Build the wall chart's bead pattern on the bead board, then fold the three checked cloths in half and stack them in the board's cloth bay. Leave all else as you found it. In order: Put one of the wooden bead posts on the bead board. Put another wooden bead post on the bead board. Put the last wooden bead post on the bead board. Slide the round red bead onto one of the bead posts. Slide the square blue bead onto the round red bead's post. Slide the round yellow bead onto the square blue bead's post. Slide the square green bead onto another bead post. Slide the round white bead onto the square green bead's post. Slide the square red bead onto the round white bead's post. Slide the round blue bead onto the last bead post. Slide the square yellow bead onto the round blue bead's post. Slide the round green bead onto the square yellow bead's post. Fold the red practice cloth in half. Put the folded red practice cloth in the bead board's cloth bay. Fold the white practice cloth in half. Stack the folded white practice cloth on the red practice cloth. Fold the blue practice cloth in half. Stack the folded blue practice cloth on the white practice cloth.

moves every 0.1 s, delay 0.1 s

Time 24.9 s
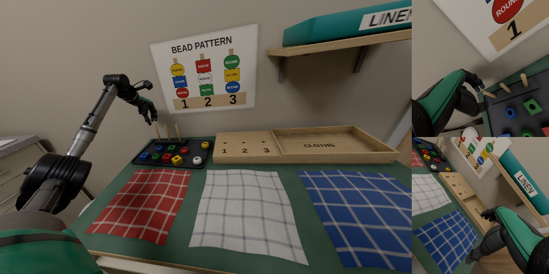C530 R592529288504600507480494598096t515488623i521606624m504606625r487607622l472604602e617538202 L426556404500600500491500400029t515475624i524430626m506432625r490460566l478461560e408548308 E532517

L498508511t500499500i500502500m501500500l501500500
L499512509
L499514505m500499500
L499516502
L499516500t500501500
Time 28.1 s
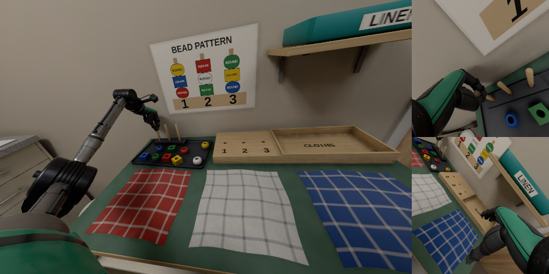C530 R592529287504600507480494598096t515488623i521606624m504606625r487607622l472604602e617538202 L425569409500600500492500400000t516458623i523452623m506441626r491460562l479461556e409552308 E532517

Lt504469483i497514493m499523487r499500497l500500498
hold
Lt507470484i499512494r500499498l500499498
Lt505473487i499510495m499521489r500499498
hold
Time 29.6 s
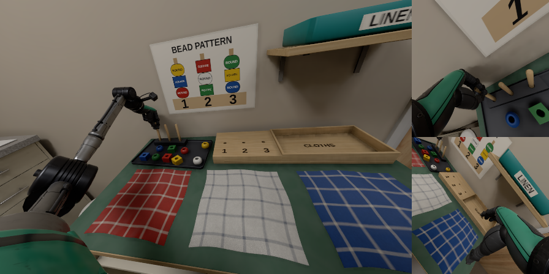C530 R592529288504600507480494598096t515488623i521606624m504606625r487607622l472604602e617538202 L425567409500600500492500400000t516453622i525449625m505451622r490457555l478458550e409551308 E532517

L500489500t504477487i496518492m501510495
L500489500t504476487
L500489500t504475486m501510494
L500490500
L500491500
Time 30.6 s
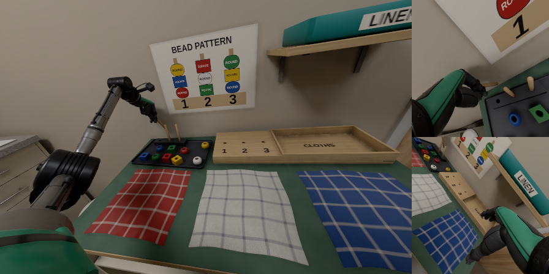C530 R592529288504600507480494598096t515488623i521606624m504606625r487607622l472604602e617538202 L425559409500600500492500400000t517444618i525453624m506456618r490457556l478458550e412548310 E532517

Lt503482488m499506498
Li494514493
Lt503481487
Lt503480486i494515492m499507497
Lt504479486
Lt504479485i494516491
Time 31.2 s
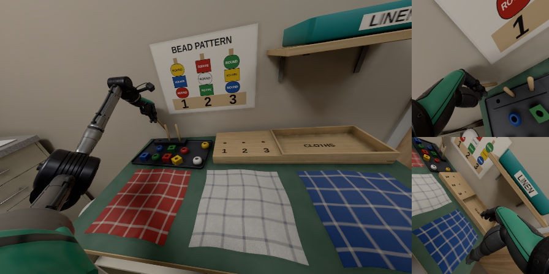C530 R592529288504600507480494598096t515488623i521606624m504606625r487607622l472604602e617538202 L425559409500600500492500400000t516444618i524453624m505457618r490457556l478458550e412548310 E532517

hold
L500499499
L500498497499500501500
L500498494498501503500
L501497491497502504500
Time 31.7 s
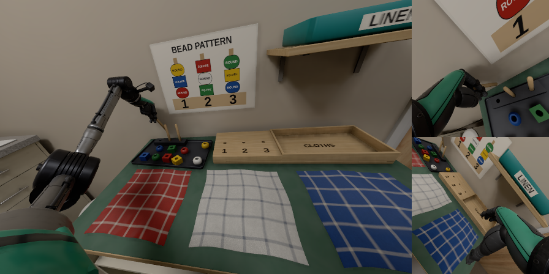C530 R592529288504600507480494598096t515488623i521606624m504606625r487607622l472604602e617538202 L425558408499600499492499400000t516444618i524454623m505457618r490457556l478458550e412548310 E532517

L501496488496503506500
L502495485495503507500
L502495483495503508500
L502495482494503509500
L502495482494504509500
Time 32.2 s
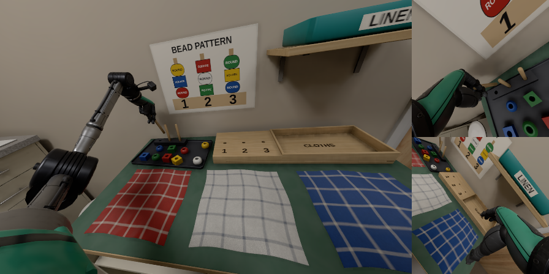C530 R592529288504600507480494598096t515488623i521606624m504606625r487607622l472604602e617538202 L425557402490599493488492401000t516444618i524454623m505457618r490457556l478458550e411547310 E532517

L502494482493504509500
L503495482493504509500
L506495483494504509500
L509496485495503508500
L512497487495503506500
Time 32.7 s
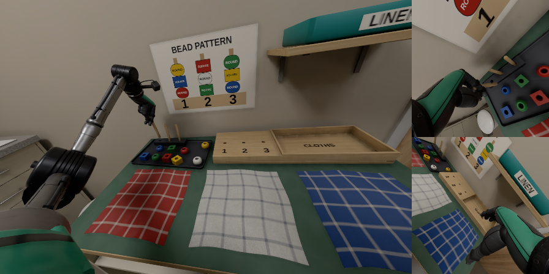C530 R592529288504600507480494598096t515488623i521606624m504606625r487607622l472604602e617538202 L426554392472595484484479404000t516443618i524454623m505457618r490457556l478458550e411546310 E532517

L516498489496503504500
L520498490498503502500
L525498492500503500500
L527499493500503499500
L529500494e508500504
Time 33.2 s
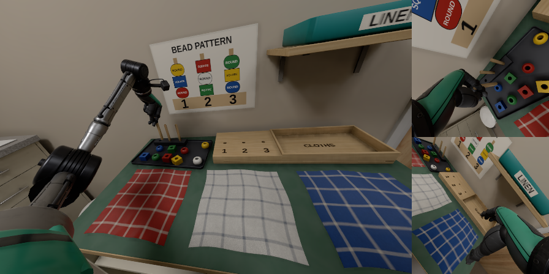C530 R592529287504600507480494598096t515488623i521606624m504606625r487607622l472604602e617538202 L435553387465592481480473406000t516443618i524454623m505457618r490457556l478458550e413547311 E532517

L529500494500502500500
L529499494500503500500
L529500494
L530500494499503500500
L529500494
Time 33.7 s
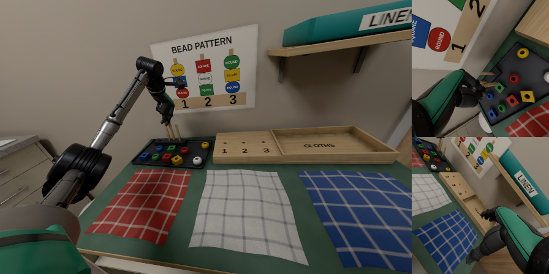C530 R592529288504600507480494598096t515488623i521606624m504606625r487607622l472604602e617538202 L450553384465592483476473407000t516443618i524454623m505457618r490457556l478458550e419547314 E532517

L529499495500503500500
L529499495
L529500494500503500500
L529500494500503500500
L529500494500503500500
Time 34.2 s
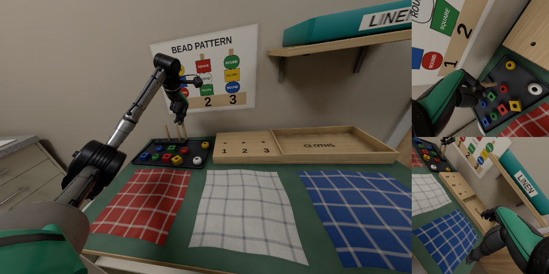C530 R592529288504600507480494598096t515488623i521606624m504606625r487607622l472604602e617538202 L465553381464592484472473408000t516443618i524454623m505457618r490457556l478458550e427548317 E532517

L529499494500502499500
L529499494500502499500e513494504
L529499495500503500500e511492503
L528500495e514494503
L529500494500502500500
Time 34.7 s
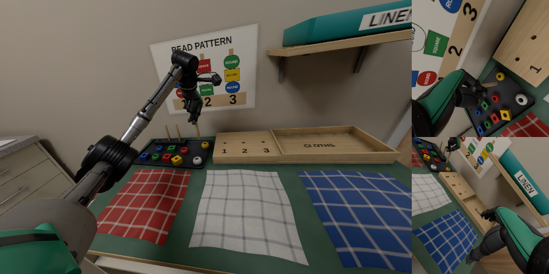C530 R592529288504600507480494598096t515488623i521606624m504606625r487607622l472604602e616538202 L479553379463592486467473409000t516443618i524454623m505457618r490457556l478458550e434547319 E532517

L529500494500503500500
L530500494
L529500494501503499500
L528499495501503499500
L526499495
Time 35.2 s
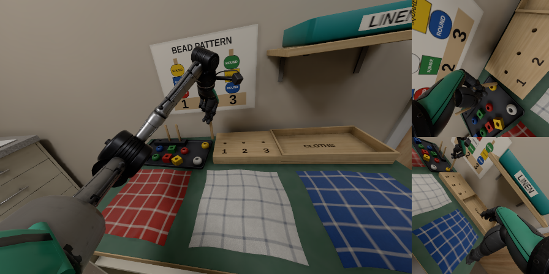C530 R592529288504600507480494598096t515488623i521606624m504606625r487607622l472604602e617538202 L495554376462592487464473411000t516443618i524454623m505457618r490457556l478458550e444546320 E532517

L522499496500502500500
L517500496
L512500497
L508500498500501500500
hold
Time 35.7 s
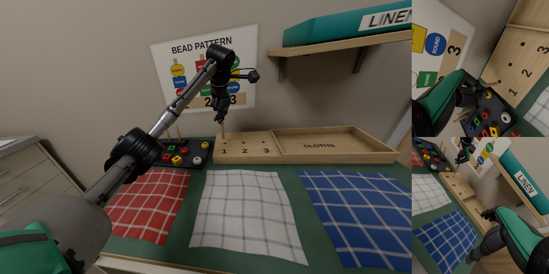C530 R592529288504600507480494598096t515488623i521606624m504606625r487607622l472604602e616538202 L505554374462592489461473412000t516443618i524454623m505457618r490457556l478458550e452545320 E532517

hold
hold
L499501500
L500503501
L500506502499500500500
L500508502
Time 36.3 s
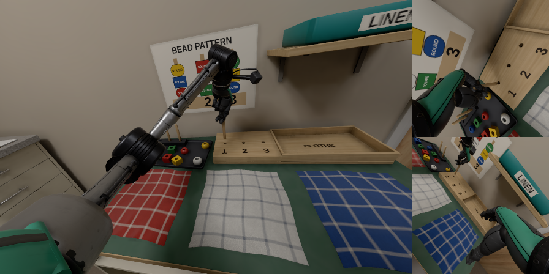C530 R592529288504600507480494598096t515488623i521606624m504606625r487607622l472604602e617538202 L506554374462592489460473412000t516443618i524454623m505457618r490457556l478458550e452545320 E532517

L499510502499500499500
L499509502
L499507502
L500505502499500500500
hold
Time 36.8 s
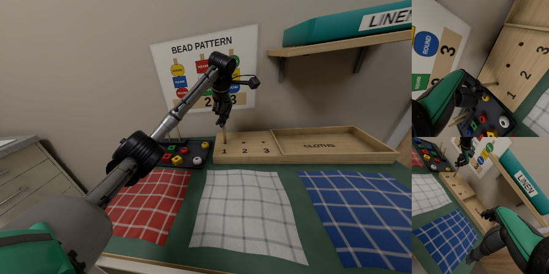C530 R592529288504600507480494598096t515488623i521606624m504606625r487607622l472604602e617538202 L506559375463592488460472413000t516443618i524454623m505457618r490457556l478458550e452547320 E532517

hold
hold
L500500499
L500501499
L500502500
L500503500
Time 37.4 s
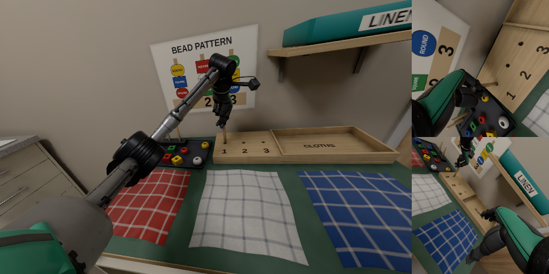C530 R592529288504600507480494598096t515488623i521606624m504606625r487607622l472604602e617538202 L506560375463592487460471413000t516443618i524454623m505457618r490457556l478458550e452548320 E532517

L500504500
L499505500
L499505500
L500505499
L500504499
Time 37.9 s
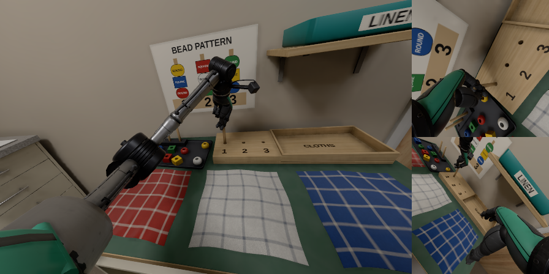C530 R592529288504600507480494598096t515488623i521606624m504606625r487607622l472604602e617538202 L506562376463592487460471413000t516443618i524454623m505457618r490457556l478458550e451549320 E532517

L500504500
L500504500
L500504500
L500503499
hold
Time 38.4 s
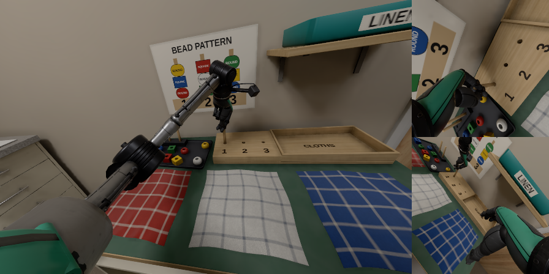C530 R592529288504600507480494598096t515488623i521606624m504606625r487607622l472604602e617538202 L506564376463592487460471413000t516443618i524454623m505457618r490457556l478458550e451550320 E532517

L500501500
L500500500
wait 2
L500500500
L500501500
L499502500
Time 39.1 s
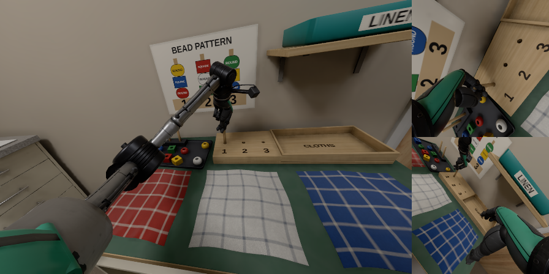C530 R592529288504600507480494598096t515488623i521606624m504606625r487607622l472604602e617538202 L506565375463592487460471413000t516443617i524454623m505457618r490457556l478458550e451551320 E532517

L499503500
L500503500
L500503500
L500503499
L500503499
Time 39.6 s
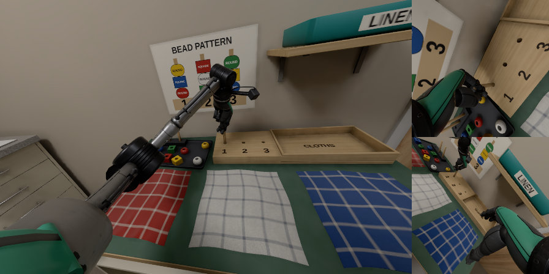C530 R592529288504600507480494598096t515488623i521606624m504606625r487607622l472604602e617538202 L506567376463592487460471413000t516443617i524454623m505457618r490457556l478458550e450551320 E532517

L500504500
hold
L499504500
L499504500
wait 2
L500505500
hold
L499506500
L499507500
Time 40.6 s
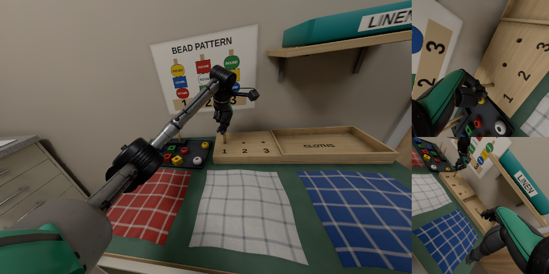C530 R592529288504600507480494598096t515488623i521606624m504606625r487607622l472604602e617538202 L506567376463592488460472413000t516443618i523454623m505458618r490457556l478458550e450552320 E532517

L499508501
hold
L499508500
L499508500
hold
hold
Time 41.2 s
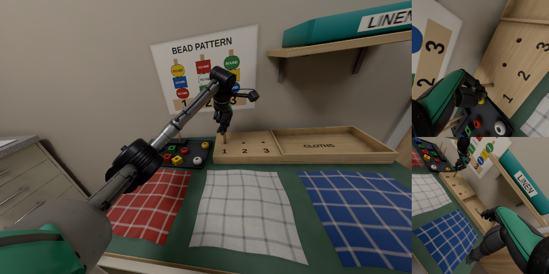C530 R592529288504600507480494598096t515488623i521606624m504606625r487607622l472604602e617538202 L506568376463592488460472413000t516443618i523455623m505458618r490457556l478458550e450553320 E532517

hold
L500505501
L500506501
L500507501
hold
L499508501t504482488i495513493m500504498r500500499
Lt502489494i497508495m499500500r500499498l500499498
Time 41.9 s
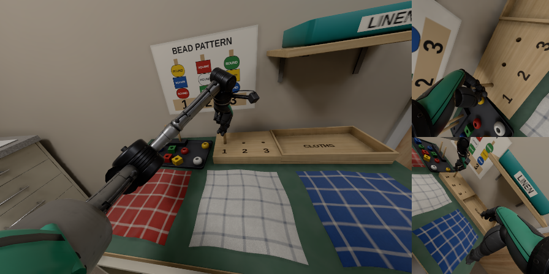C530 R592529288504600508480493598096t515488623i521606624m504606625r487607622l472604602e617538202 L506569376464592488459473413000t516443618i523455623m505458618r490457556l478458550e450553320 E532517

Lt501496499i498505496m500496502
Lt500504503i500500498m500493504r500499498
Lt502496498i498502498m501498501r499500500l500500501
Lt503486490i496509495m500505497r500500501l500501501
L500499500t503482488i495512495m500507496l501501502
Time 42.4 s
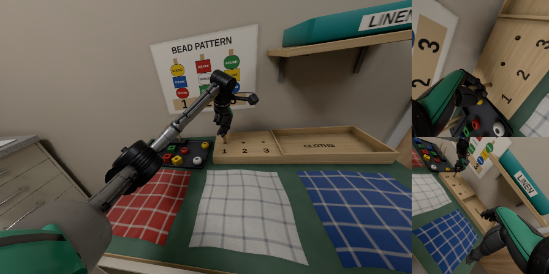C530 R592529288504600507480494598096t515488623i521606624m504606625r487607622l472604602e617538202 L506570375463592487460471413000t516442618i524455621m505456619r490456554l478457549e449554319 E532517

Lt502486491i496511496m499505498
L500497501t504483488i497512494m499506498
L500496501t504481486i496513494m499507498
L501496500
L501495500r500501500
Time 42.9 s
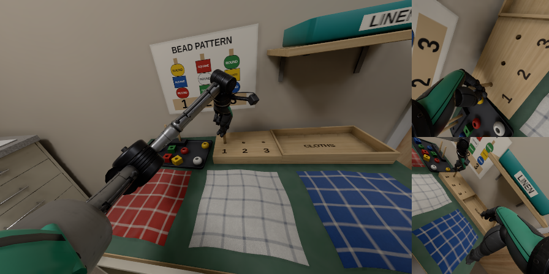C530 R592529288504600507480494598096t515488623i521606624m504606625r487607622l472604602e617538202 L506570375462592487460471413000t516442617i523456623m505457618r490456555l478458550e449553319 E532517

Lt504480486m499507497
hold
hold
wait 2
L501500499
L501501499
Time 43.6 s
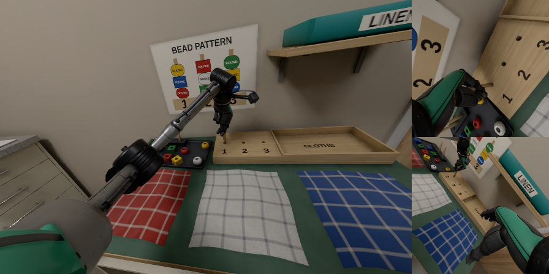C530 R592529288504600507480494598096t515488623i521606624m504606625r487607622l472604602e617538202 L506569376463592487460471413000t516442618i523455623m505458618r490457555l478458551e450553319 E532517

hold
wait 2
L500501500
L500502500e497499501
L500503500e496499500
L500503500
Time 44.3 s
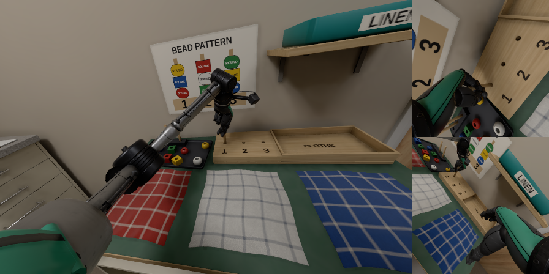C530 R592529288504600507480494598096t515488623i521606624m504606625r487607622l472604602e617538202 L506570375463592487460471413000t516442618i523455623m505458618r490457555l478458551e449553320 E532517

Li495514492
hold
hold
hold
Lt497519506i500500501m501486507
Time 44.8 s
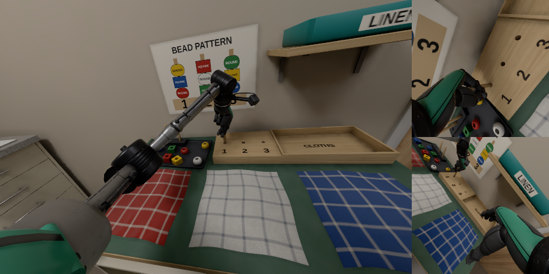C530 R592529288504600507480494598096t515488623i521606624m504606625r487607622l472604602e617538202 L506571376463592487460471413000t516442618i522456623m505458618r490457555l478458551e449553320 E532517

Lt497524506m501488505
Lt497525506i500501500m502487506
Lt496527506i499501499m503486507
Lt495529506i500497501m504484509
Lt495531507i500495502m504485509
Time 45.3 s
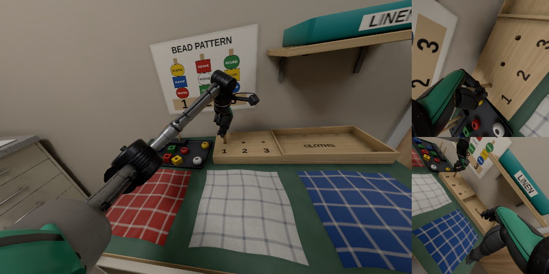C530 R592529288504600507480494598096t515488623i521606624m504606625r487607622l472604602e617538202 L506571375463592487460471413000t515448617i523455624m505458616r490457555l478458551e449553319 E532517

Lt495531507i500495501
Li500492502
hold
Li500492502
Lm503485509
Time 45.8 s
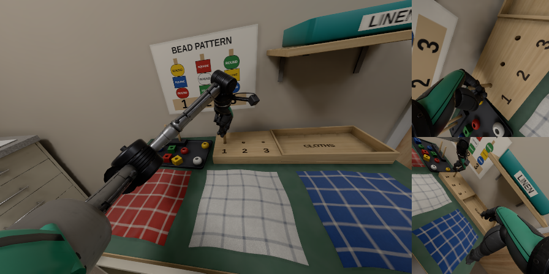C530 R592529288504600507480494598096t515488623i521606624m504606625r487607622l472604602e617538202 L506571375463592487460471413000t515449617i522456623m505459616r490457555l478458551e449553320 E532517

Li500492503
Li501493503
Li500497502
Li500499501
Li500499501m504485509
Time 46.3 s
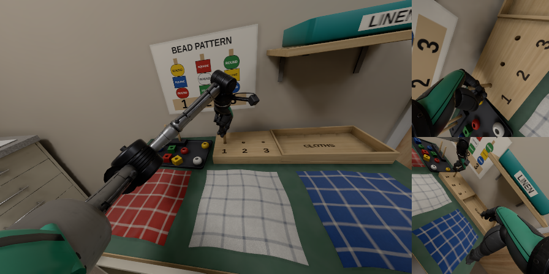C530 R592529288504600507480494598096t515488623i521606624m504606625r487607622l472604602e617538202 L506571375463592487460471413000t515449617i522456623m505459615r490457555l478458551e449553320 E532517

Li501498501
hold
hold
Li500497501m503485509
Li500496501
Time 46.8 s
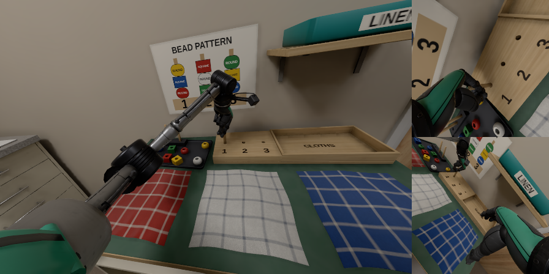C530 R592529288504600507480494598096t515488623i521606624m504606625r487607622l472604602e617538202 L506571376463592487460471413000t515450617i523457623m505459615r490457555l478458551e449553319 E532517

Lm502485509
Li500495501
Li500494502
Li500493503
Li501492503
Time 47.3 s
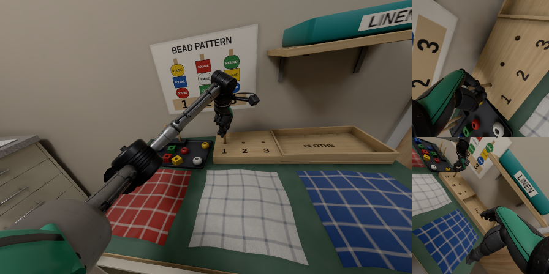C530 R592529288504600507480494598096t515488623i521606624m504606625r487607622l472604602e617538202 L506571375463592487460471413000t514450617i522457622m505459615r490457555l478458551e449553320 E532517

Lt497519505i501495502m501490506
Lt498505501i501499501m499497502
Lt499502499i502498501m499498501
Lt498503499i502497501m498497502
Lt498506500i502495502m498495503
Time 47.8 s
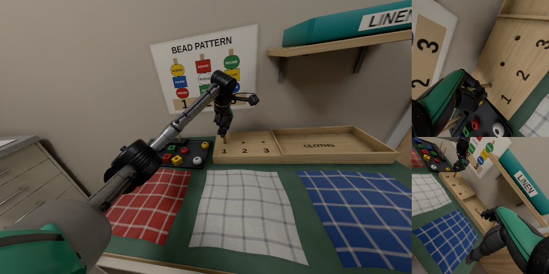C530 R592529288504600507480494598096t515488623i521606624m504606625r487607622l472604602e617538202 L506571375463592487460471413000t514448615i523456623m505460614r490457555l478458551e449553320 E532517

Lt498513504i503488503m497487507r500501504l500502503
Lt497512504m497485508
Lt497511504i504488504m497485509r500501504l500501503
Li504485504m497484510
Li503485504m497482511
Li501489502m499484509
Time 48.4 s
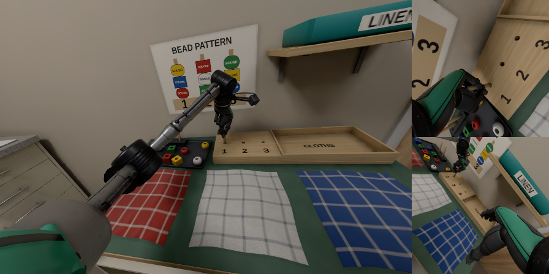C530 R592529288504600507480494598096t515488623i521606624m504606625r487607622l472604602e617538202 L506571375463592487460471413000t516450615i526447625m504455617r490458560l478460554e449553320 E532517

Li500491500m500498501
Lt500500501i499493499m501503498
Lt501500501i498493498m501505497
Lm501503498
Lt501499501i498496499m501503498
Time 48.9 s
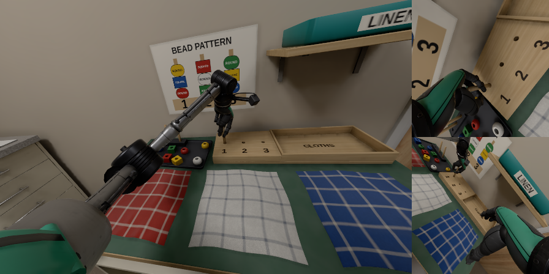C530 R592529288504600507480494598096t515488623i521606624m504606625r487607622l472604602e616538202 L506571375463592487459471413002t512459619i525441624m503444623r490458560l478460554e449553320 E532517

Lt501499501i498497500m501503498
Lt501499501i498498501m502504498
Li498498501m502504498
Lt501499501i498499501m502505497
Li498498502
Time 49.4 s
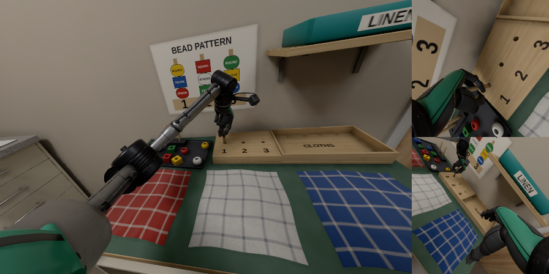C530 R592529288504600507480494598096t515488623i521606624m504606625r487607622l472604602e616538202 L506571375463592487459471413000t513459620i523442622m504445622r490458560l478460554e449553320 E532517

Li498498502m502506497
Lt501500500i498498502
Lm502507497
hold
Li497497502m501508496
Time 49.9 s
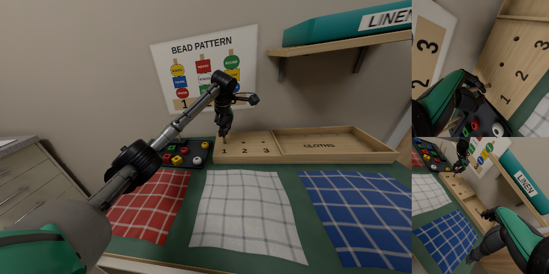C530 R592529288504600507480494598096t515488623i521606624m504606625r487607622l472604602e616538202 L506571375463592487459471413000t514458621i524444623m506444622r490458560l478460554e449553320 E532517

hold
Lm500509495
L500500500
L500499498m500510495
L501499498i497495501m500510495
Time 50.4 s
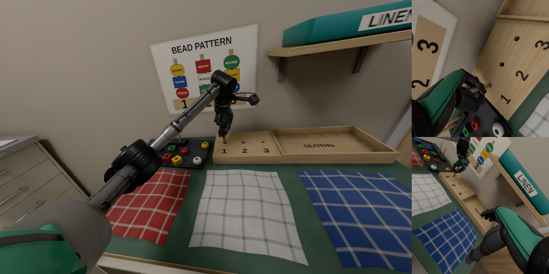C530 R592529288504600507480494598096t515488623i521606624m504606625r487607622l472604602e616538202 L506571375463592487460471413000t515458621i523445624m506444622r490458560l478460554e449553320 E532517

L501499498m500511494
Li498494501
Lm500512494
Li498494501
hold
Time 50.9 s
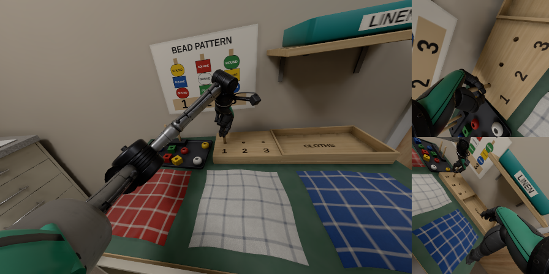C530 R592529288504600507480494598096t515488623i521606624m504606625r487607622l472604602e617538202 L507570374463592487460471413000t515458621i523445624m505445622r490458560l478460554e449553319 E532517

Li499493501m501512493
Lt498515503i500499500m501503498
Lt496528503i500499500m500491499
Li498499501m498492499
Lt498516501i497500501m498492499
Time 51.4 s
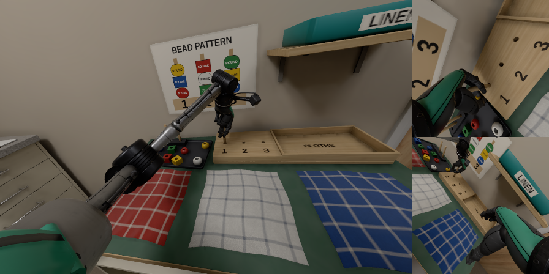C530 R592529288504600507480494598096t515488623i521606624m504606625r487607622l472604602e617538202 L507570375463592487460471413011t513470623i524445623m505443621r490458560l478460554e449553319 E532517

Li497502501m499492498
Li497503500m500491498
Li498504498m503490499
Li500502498m505487501
Li503496500m506484504
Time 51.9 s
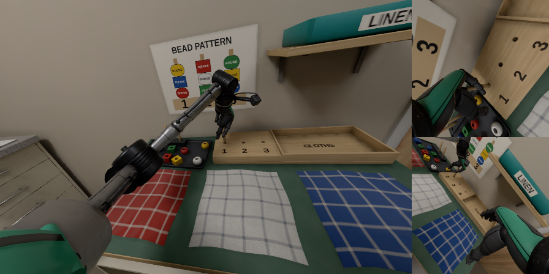C530 R592529288504600507480494598096t515488623i521606624m504606625r487607622l472604602e616538202 L507571374463592487460471413033t511486624i520448623m503429619r490458560l478460554e449553320 E532517

Li504492501m507484503
Li505491501m506485501
Li505490502m499497501
L500500500i501497501m495506500
Li497504501m494511501
